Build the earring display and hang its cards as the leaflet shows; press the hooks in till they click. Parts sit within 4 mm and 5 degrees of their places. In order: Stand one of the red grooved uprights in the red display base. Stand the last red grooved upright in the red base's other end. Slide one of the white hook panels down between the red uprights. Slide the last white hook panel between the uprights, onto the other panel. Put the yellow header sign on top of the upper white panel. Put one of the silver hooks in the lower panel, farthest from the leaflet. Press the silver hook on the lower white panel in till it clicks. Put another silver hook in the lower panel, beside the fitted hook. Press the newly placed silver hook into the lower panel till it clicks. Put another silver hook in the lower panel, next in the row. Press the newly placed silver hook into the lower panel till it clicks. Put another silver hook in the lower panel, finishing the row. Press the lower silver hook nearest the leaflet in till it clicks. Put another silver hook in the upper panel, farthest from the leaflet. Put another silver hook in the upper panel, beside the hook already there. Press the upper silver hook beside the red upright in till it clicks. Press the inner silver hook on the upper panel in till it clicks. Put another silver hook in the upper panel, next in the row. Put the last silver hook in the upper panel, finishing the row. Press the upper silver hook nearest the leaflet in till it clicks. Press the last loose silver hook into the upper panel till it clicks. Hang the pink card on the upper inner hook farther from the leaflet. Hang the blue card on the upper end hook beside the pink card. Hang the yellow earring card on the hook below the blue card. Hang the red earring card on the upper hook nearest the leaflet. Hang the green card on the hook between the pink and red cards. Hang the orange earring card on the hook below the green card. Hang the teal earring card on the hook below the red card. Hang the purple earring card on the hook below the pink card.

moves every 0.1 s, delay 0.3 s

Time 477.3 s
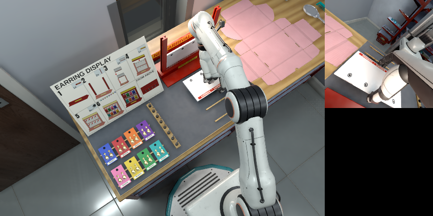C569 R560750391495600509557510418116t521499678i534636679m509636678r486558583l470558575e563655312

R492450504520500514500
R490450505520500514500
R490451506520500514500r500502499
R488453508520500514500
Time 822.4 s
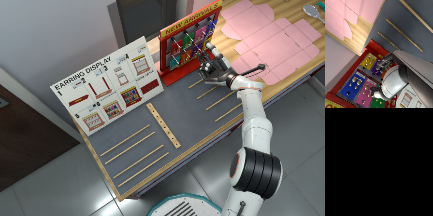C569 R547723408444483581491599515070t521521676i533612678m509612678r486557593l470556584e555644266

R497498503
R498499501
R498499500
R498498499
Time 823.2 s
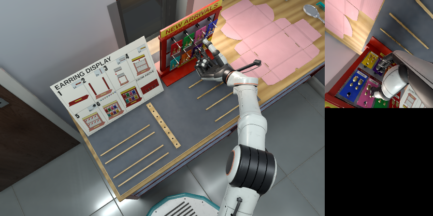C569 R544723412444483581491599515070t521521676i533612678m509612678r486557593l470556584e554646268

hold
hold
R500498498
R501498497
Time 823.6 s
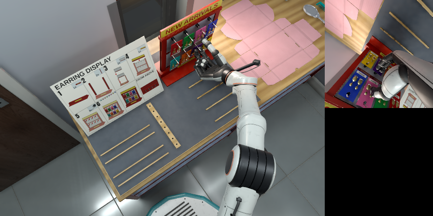C569 R544724412444483581491599515070t521521676i533612678m509612678r486557593l470556584e553646268

R503498495
R504499492
R507499489
R509499487
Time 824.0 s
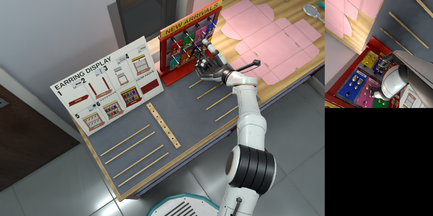C569 R544723411444483581491599515070t521521676i533612678m509612678r486557593l470556584e554646268

R509498488
R505499490
R502498494
hold
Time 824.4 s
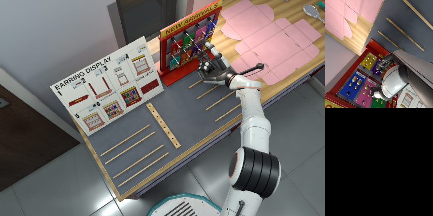C569 R548724407444483581491599514070t521521676i533612678m509612678r486557593l470556584e555643265

hold
hold
R498498501
R496498504
R495499507
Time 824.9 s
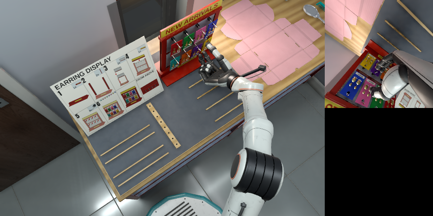C569 R549724405444483581491599515070t521521676i533612678m509612678r486557593l470556584e556643265

R494499508
R494498508
R494498507
R496498505
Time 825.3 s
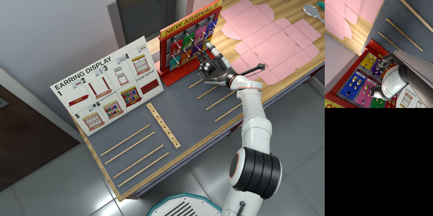C569 R547723408444483581491599515070t521521676i533612678m509612678r486557593l470556584e555645266

R497499503
R498499501
R498499499
R498498499
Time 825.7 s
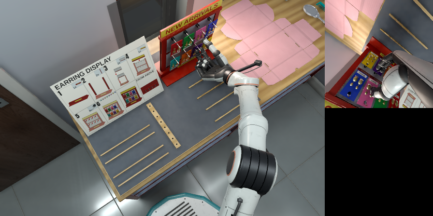C569 R545723411444483581491599515070t521521676i533612678m509612678r486557593l470556584e554646268

R498498499
R498498499
R497499499
hold
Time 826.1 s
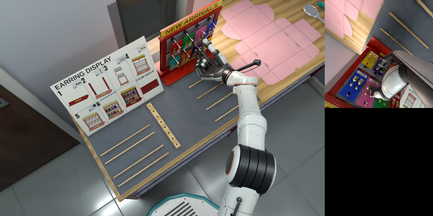C569 R544723412444483581491599515070t521521676i533612678m509612678r486557593l470556584e554646268

hold
hold
R501498498
R501498497
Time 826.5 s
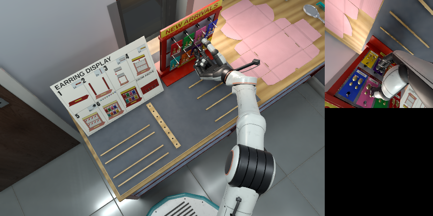C569 R543723412444483581491599515070t521521676i533612678m509612678r486557593l470556584e553646268

R502498496
R503498495
R504498493
R506499489
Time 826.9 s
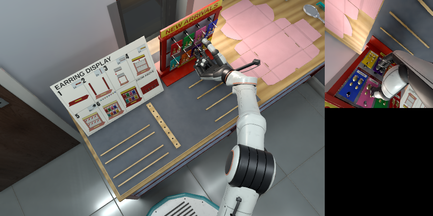C569 R544723412444483581491599515070t521521676i533612678m509612678r486557593l470556584e554646268

R508499486
R509498488
R506499490
R502499494
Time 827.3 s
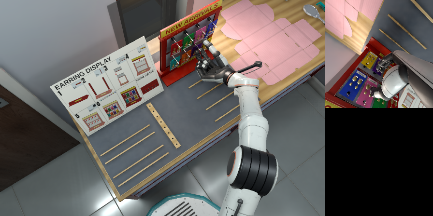C569 R546723408444483581491599514070t521521676i533612678m509612678r486557593l470556584e555644266

hold
hold
hold
R505499498
